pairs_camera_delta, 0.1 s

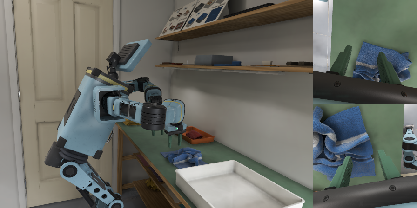R 101 225 1194, -3 96 28, -91 9 -40, 50. L 10 188 1372, 6 99 9, 90 -9 42, 50. Base. Camera 1341, 4 -98 -17

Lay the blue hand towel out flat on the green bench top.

R: position x=+0 y=+0 z=+0 | L: position x=+0 y=+0 z=+0 | base forward=+5 left=-27 turn_left=+0.1
